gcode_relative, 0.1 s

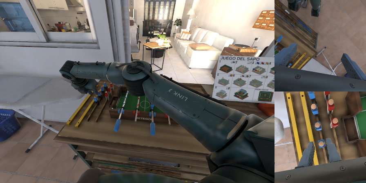R 636 36 113, 38 -21 -90, -48 -88 0, 30. L 266 232 394, 0 0 -100, 0 100 0, 110. Base. Head -22 38. Camera 109 -32 482, 73 -30 -61, -37 -93 0

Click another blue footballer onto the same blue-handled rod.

G4 P0
